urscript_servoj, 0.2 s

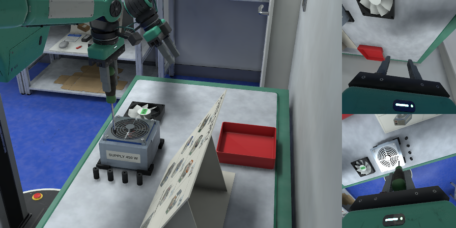R joints 126 44 -119 121 -70 75 76, 475 -184 273, 1 1 -100, -13 -99 -1, 29. L joints 92 51 -97 128 53 -76 79, 563 182 202, 57 -5 -82, 8 100 0, 50. Torso joints 681. Base. Camera 859 -1146 795, -19 84 -52, 98 22 0
servoj([2.1944, 0.7627, -2.0711, 2.1189, -1.2172, 1.3083, 1.3334]) # right
rq_move(188) # right
servoj([1.6085, 0.8831, -1.6943, 2.2286, 0.9328, -1.3216, 1.3730]) # left
rq_move(139) # left
set_torso([0.681])
set_base([0.000, 0.000, 0.0000])

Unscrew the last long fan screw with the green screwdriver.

servoj([2.2435, 0.7535, -2.1174, 2.1483, -1.2006, 1.2767, 1.7768]) # right
rq_move(255) # right
servoj([1.6095, 0.8830, -1.6937, 2.2287, 0.9341, -1.3222, 1.3726]) # left
